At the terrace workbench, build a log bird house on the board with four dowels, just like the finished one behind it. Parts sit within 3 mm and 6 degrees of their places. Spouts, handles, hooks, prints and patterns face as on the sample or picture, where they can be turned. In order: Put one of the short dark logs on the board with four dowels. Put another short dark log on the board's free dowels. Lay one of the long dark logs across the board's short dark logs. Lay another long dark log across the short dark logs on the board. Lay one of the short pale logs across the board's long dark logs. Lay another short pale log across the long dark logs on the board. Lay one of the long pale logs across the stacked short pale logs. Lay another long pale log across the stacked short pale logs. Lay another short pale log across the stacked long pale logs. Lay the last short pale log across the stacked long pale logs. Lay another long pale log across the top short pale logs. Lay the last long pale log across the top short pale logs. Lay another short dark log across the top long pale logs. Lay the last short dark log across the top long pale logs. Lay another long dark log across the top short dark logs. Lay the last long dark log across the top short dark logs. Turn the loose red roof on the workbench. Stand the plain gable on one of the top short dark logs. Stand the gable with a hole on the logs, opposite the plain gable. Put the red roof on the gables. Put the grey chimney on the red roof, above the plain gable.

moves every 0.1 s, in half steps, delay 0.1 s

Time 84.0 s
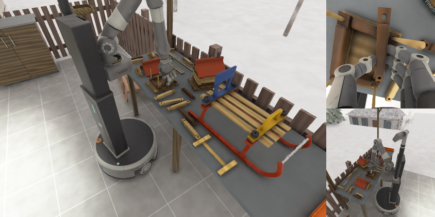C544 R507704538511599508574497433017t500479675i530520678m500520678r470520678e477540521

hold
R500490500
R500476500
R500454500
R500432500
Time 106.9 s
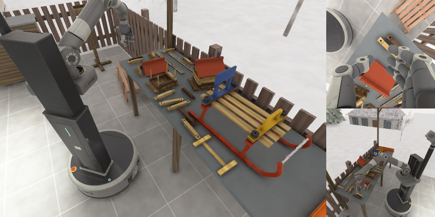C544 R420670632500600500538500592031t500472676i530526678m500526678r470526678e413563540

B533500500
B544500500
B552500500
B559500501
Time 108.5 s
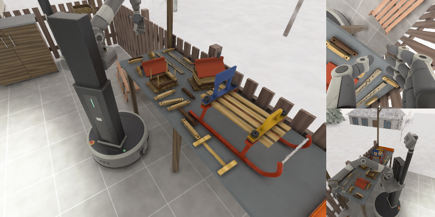C544 R440670697500600500539500592031t500472676i530526678m500526678r470526678e433563607

R506502499 B500500460
B500500451
B500500443
B500500435
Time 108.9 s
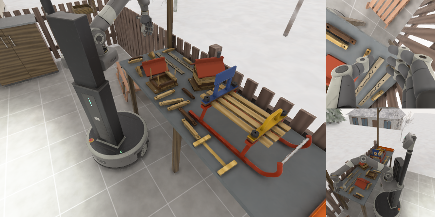C544 R463670688500600500550500586031t500472676i530526678m500526678r470526678e442563600

R502500500 B500500429
R502500498 B500500426
B500500424
B500500424
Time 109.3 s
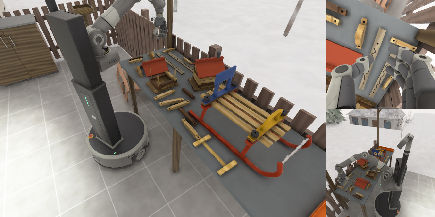C544 R497670666500600500568500573031t500472676i530526678m500526678r470526678e456563586

B500500426
B500500430
B500500435
B500500443
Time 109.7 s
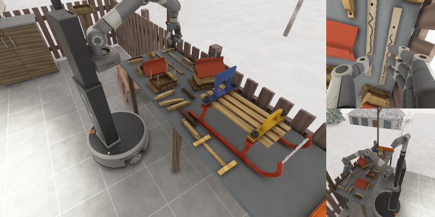C544 R526670637500600500583500556031t500472676i530526678m500526678r470526678e468563567

B500500452
R498500502 B500500461
B500500472
B500500485
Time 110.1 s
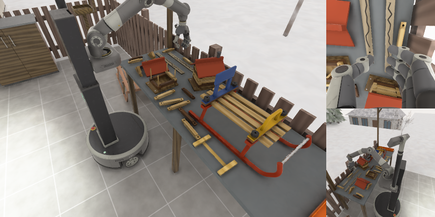C544 R540670616500600500590500544031t500472676i530526678m500526678r470526678e474563553

R497498504
hold
R500500502
hold
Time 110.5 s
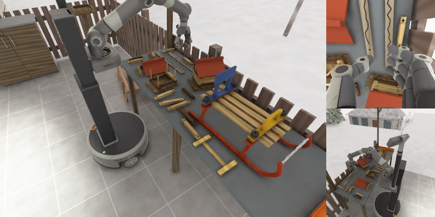C544 R541670614500600500590500543031t500472676i530526678m500526678r470526678e474563551

hold
hold
R503504506500500498500
R506512515503500494500
R512524528505498491500
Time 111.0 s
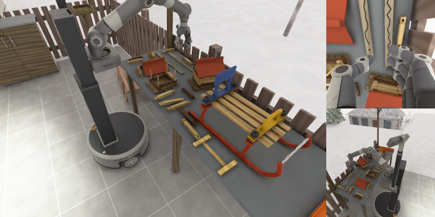C544 R541670614501600500590499543031t500472676i530526678m500526678r470526678e475563551

R516534541506498487500
R523544554508498483500
R528548560511498481500
R525544554508498483500
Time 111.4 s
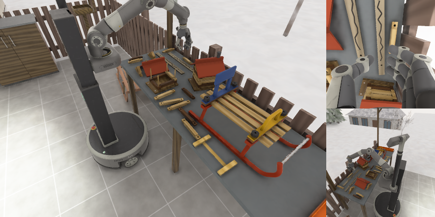C544 R545678623510599505589489544031t500472676i530526678m500526678r470526678e476567555

R520534543508498485500
R512522530506498489500
R508514517505498493500
hold
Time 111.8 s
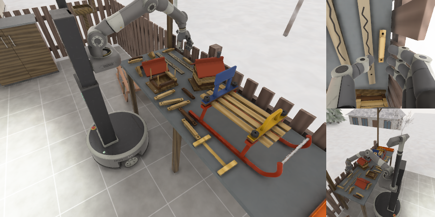C544 R549686633519598510587478544031t500472676i530526678m500526678r470526678e477573561

hold
R500498500
hold
R500502500
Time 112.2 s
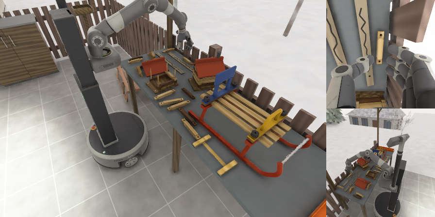C544 R550686634521597511586476544031t500472676i530526678m500526678r470526678e477573561

R502510500500500498500
R504524503
R505546505501500496500
R509566505503500494500
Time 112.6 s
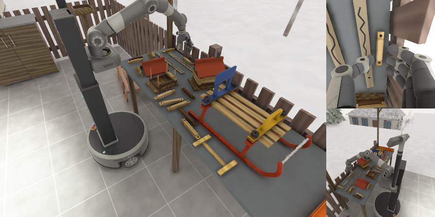C544 R551690634522597512586475544031t500472676i530526678m500526678r470526678e478574562

R513572506e517548510
R515566508e516554512
R515556508500500498500e512548514
R511546506
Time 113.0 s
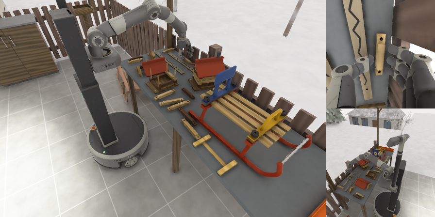C544 R554705636524596512586473544031t500472676i530526678m500526678r470526678e481584565

R508532503
R506520501
R504510501
R502504500
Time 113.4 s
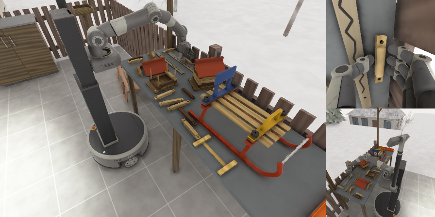C544 R555711637525596513585472544031t500472676i530525678m500526678r470526678e482591567

hold
R500502500
Rt500504500i500497500m500497500r500497500
Ri500496500m500496500r500491500
Rt500504500r500496500
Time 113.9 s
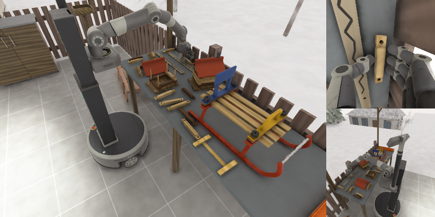C544 R555712637525596513585472544030t500473676i530525678m500525678r470525678e482591567

Rt500504500i500496500m500496500r500496500
Rt500499500i500496500m500496500r500501500
Rt500499500i500501500m500496500
Rt500505499i500499500m500499500r500498500
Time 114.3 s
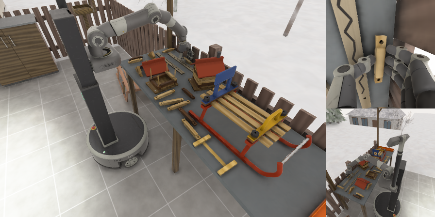C544 R555712637525596513585472544023t500475676i530521678m500521678r470521678e482591567

Rt500516495i500494498m500495498r500493498
Rt500526490i500488496m500490496r500487496
Rt500527488i500486495m500487495r500486495
Rt500526488i500485495m500486495r500485495
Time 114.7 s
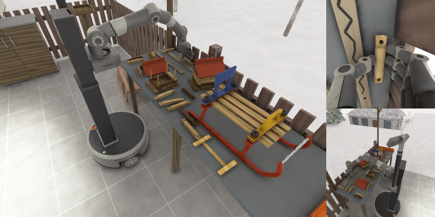C544 R555712637525596512585472544019t500478676i530520678m500520678r470520678e482591567

hold
Rm500486495
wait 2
R498490500
R494478497
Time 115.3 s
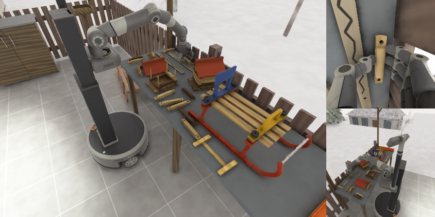C544 R555712637525596512585472544018t500478675i530520677m500520677r470519678e482591567

R493464495
R489450494
R485434492
R481422489500502500500
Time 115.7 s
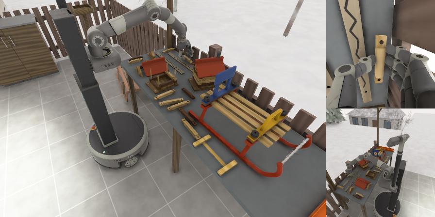C544 R554704636525596513585472544018t500478675i530520677m500519677r470519678e481585565

R480428485500506502500
R480446483500510502500e482454481
R479466477500520502500e482460487
R476476468500528502500e478460495
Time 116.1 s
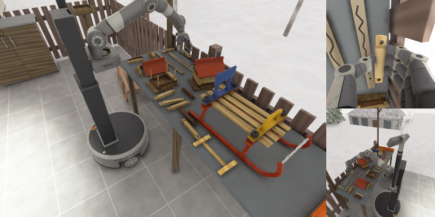C544 R549690633525596512587472540018t500478675i530520677m500519677r470519678e477572561

R475478464498532500500e476458501
R473480460498536500500e473458502
R471480460500536502500e471460502
R471480460500536502500e471462502
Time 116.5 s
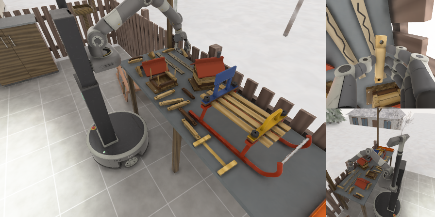C544 R544685625527596505594472518018t500478675i530520677m500519677r470519678e471562560

R473478460500536502500e471466502
R473478460498536502500e474468500
R471480460498536502500
R471480462500536502500
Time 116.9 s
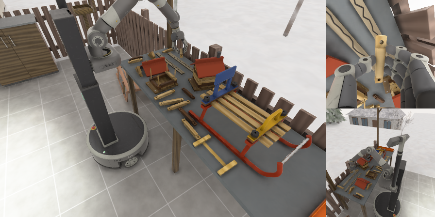C544 R538680616527596498596473491018t500478675i530520677m500519677r470519678e465554560

R471480460500536502500
R473478460500536502500
R474480458498538500500
R473480460498536502500
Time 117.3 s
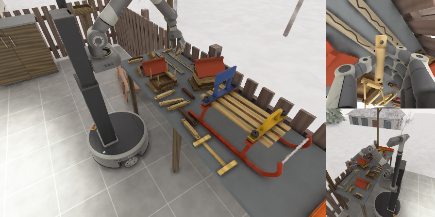C544 R532675607525596491590474465018t500478675i530520677m500519677r470519678e459547559

R473480462500536502500
R473480460500536502500
R474484458500536502500
R473486460500536500500
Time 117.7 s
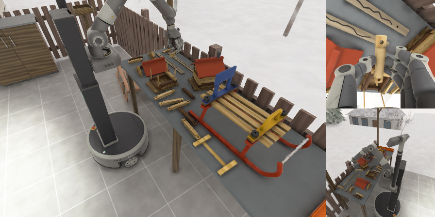C544 R525671598521597484577474441018t500478675i530520677m500519677r470519678e453542558

R471494460498536500500
R473496460500536502500
R473498460500536502500e492492487
R474498458500536502500
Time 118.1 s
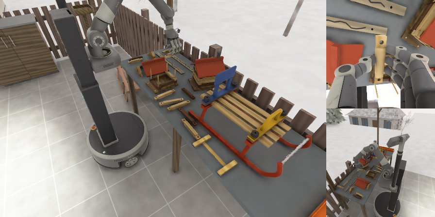C544 R519669589515597480557475422018t500478675i530520677m500519677r470519678e449538557

R474500458500536502500
R474500458500536500500
R473500460500536500500
R473500460500536502500
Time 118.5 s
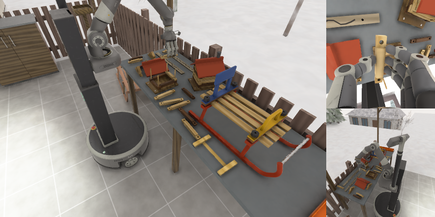C544 R513669579509597477534475409018t500478675i530520677m500519677r470519678e446536554

R476500458500536502500
R474500458500536500500
R474500458500536500500
R473500460500536502500
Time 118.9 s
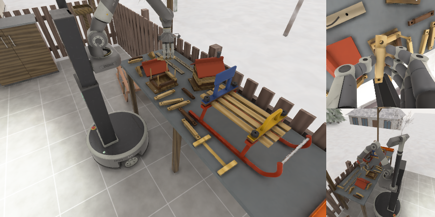C544 R507669570502597475507475403018t500478675i530520677m500519677r470519678e444534552

R474500458500536502500
R474500458500536500500
R474498458500536500500
R474498458500536500500
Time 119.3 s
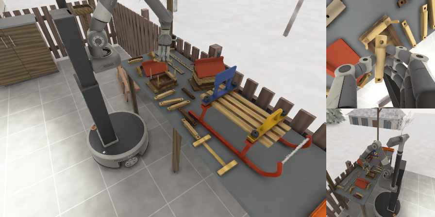C544 R501669561495597476480476405018t500478675i530520677m500519677r470519678e441532549

R474500458500536500500
R474500458500536500500
R474500458500536502500e493492477
R473500460500536502500
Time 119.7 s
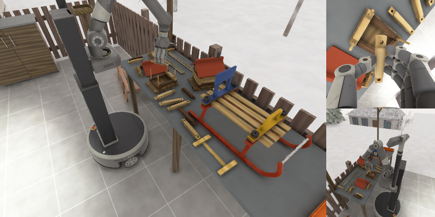C544 R495669552489597479455476414018t500478675i530520677m500519677r470519678e438530546

R474500458500536500500
R474500458500536500500
R471500460500534500500
R475500460500534500500
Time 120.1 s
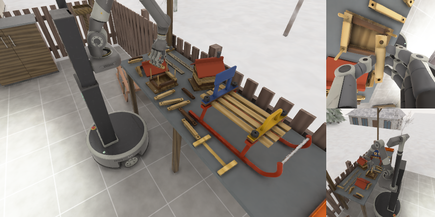C544 R489669543483597483433476430018t500478675i530520677m500519677r470519678e436528541

R478500467500528500500
R484500473500522500500
R488502482500514500500
R495500489500508500500
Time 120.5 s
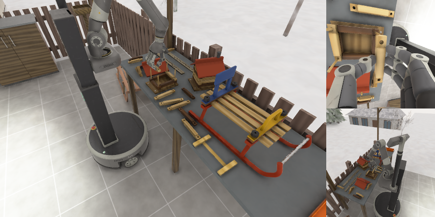C544 R484669535480597487419477446018t500478675i530520677m500519677r470519678e434527539

R499500496
hold
hold
hold
R500510500
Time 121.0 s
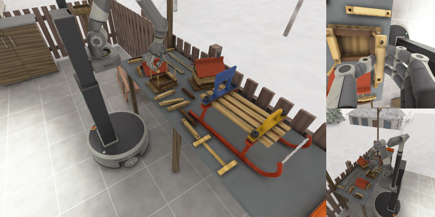C544 R483670534480597488417477449018t500478675i530520677m500519677r470519678e434526538

R502522500502500498500
R502532502
R500540500
R500544500
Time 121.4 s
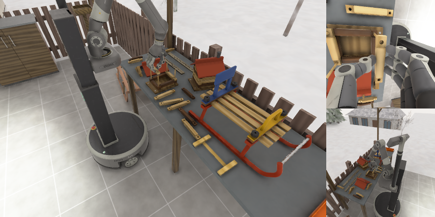C544 R484674534480597489417478449018t500478675i530520677m500519677r470519678e437528538

R500548500
R500562500
R498576500e560538504
R498576500e558540502
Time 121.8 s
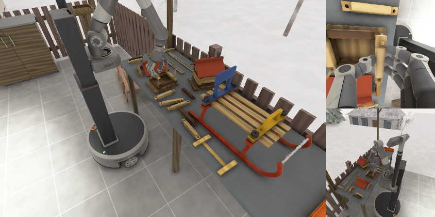C544 R484686534480597489417477449018t500478675i530520677m500519677r470519678e446533540

R498566498
R498546500
R498526500
R498510500
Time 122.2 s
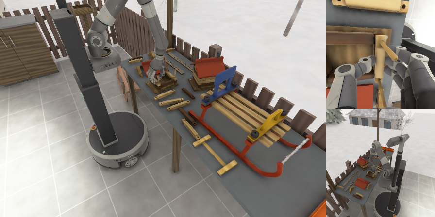C544 R483700534480597489417477449018t500478676i530520677m500519677r470519678e458542541

R498502500
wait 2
Rt500513495i500493498m500493498r500493498
Rt500500499i500499500m500499500r500499500
Rt500499500i500501500m500501500r500501500
Rt500498500i500503500m500503500r500503500
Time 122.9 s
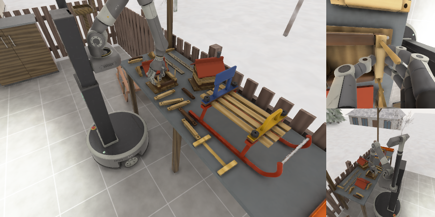C544 R483701534481598489417478449019t500477676i530520678m500520678r470519678e458542541

Rt500497500i500504500m500504500r500504500
Ri500504500m500504500r500504500
Rt500498500i500502500
Ri500501500m500501500
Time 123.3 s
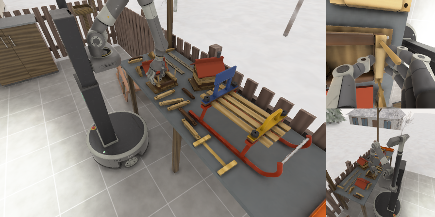C544 R483701534481597489417478449026t500474676i530523678m500523678r470523678e459543541

Rr500501500
Rt500499500i500501500m500501500r500501500
Rr500501500
Ri500501500r500501500
hold
R500494500t500494500i500506500m500506500r500506500
R500486500r500506500
R500468500
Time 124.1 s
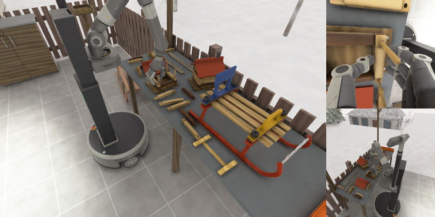C544 R483701534481597489417478449032t500472676i530526678m500526678r470526678e458542541

R500446498i500503500
R500426498500498498500
R500410498500496498500
R503408496500490498500e426454481
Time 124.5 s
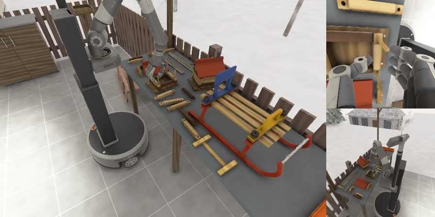C544 R483690534482598489417479449041t500467676i530531678m500531678r470531678e449535540

R505420491502484498500
R508446485505478497500
R510472483505470495500
R513490482505466495500
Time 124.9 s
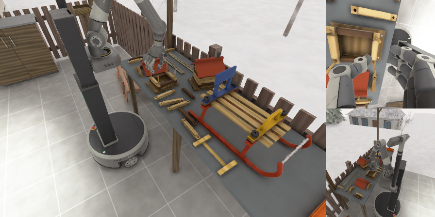C544 R484673532486598489423482439041t500467676i530532678m500531678r470531678e434526536

R513498480507466495500
R513500480509466493500
R513500480509466493500
R513500480509466495500
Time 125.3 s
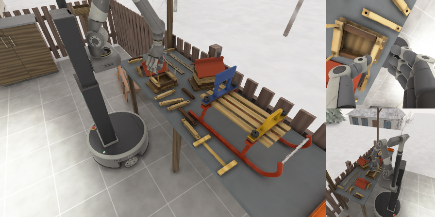C544 R487672527493599492441489420041t500467676i530532678m500531678r470531678e431525533

R513500480509466495500
R513500480509466495500
R513498478509466495500
R513500478511466495500
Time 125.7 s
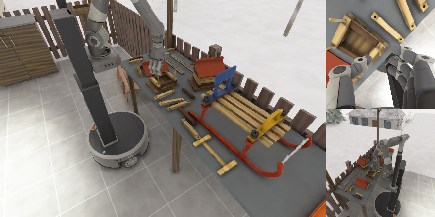C544 R490672523498600497464497407041t500467676i530532678m500531678r470531678e431525529

R513500480510464497500
R513500480510464497500
R515500480510466499500
R513502480510466499500
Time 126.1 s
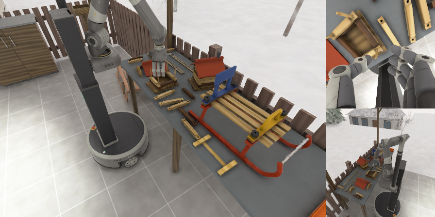C544 R493671519500600505490505401041t500467676i530532678m500531678r470531678e431526523

R515502478510466499500
R513502478510466501500
R515502480510466501500e518516460
R515508480510466501500
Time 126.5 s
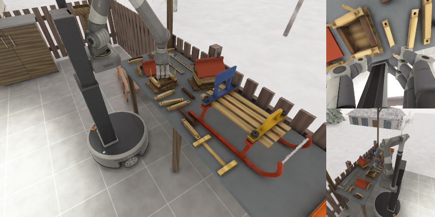C544 R496672514498599512516513402041t500467676i530532678m500531678r470531678e435528516

R515520478510466503500
R513536480510466503500
R512552484508470503500
R510560487506478503500
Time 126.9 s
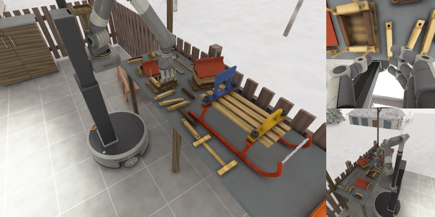C544 R500676510491598519541521411041t500467676i530532678m500531678r470531678e442534507

R507560493504486503500
R503550494502492500500
R500534498
R500518500
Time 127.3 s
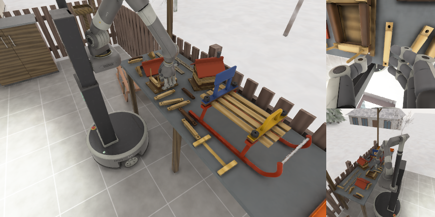C544 R501689508487597521551525418041t500467676i530532678m500531678r470531678e451543501

hold
hold
hold
hold
R500510500t500501500
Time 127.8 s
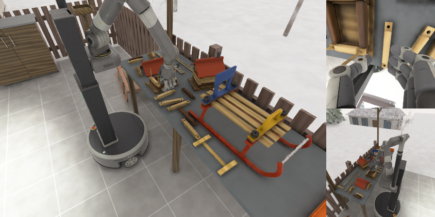C544 R501691508487597521551524418041t500467676i530532678m500531678r470531678e452544500

R500526500t500507498i500497499m500497499r500496499
R500548500t500503500i500497500m500497500r500497500
R500566502t500506499i500497500m500497500r500497500
R500572502t500515495i500492498m500492498r500492498e535546481
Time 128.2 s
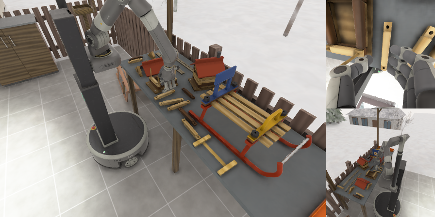C544 R501697508487597521551524418036t500470675i530530677m500529677r470529678e456547499

R500564500t500501500i500499500m500499500r500499500e531544482
R500546498t500508498i500495499m500496499r500495499e522532489
R500526500t500492503i500502501m500503501r500503501e513518494
R500512502m500502501
